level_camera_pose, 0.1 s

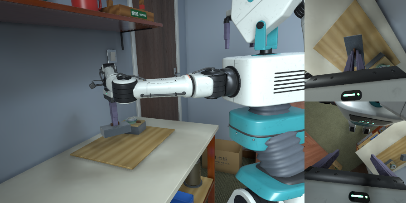R 430 -9 1072, 0 100 0, -97 0 -24, 128. L -206 321 995, 0 100 0, -48 0 88, 8. Base. Camera 1246, -1 22 98, 100 7 0
R608498518500600500403500476128 L449580499500600500452500588008 B500500500

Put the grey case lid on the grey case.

L452577509500600500474500597006
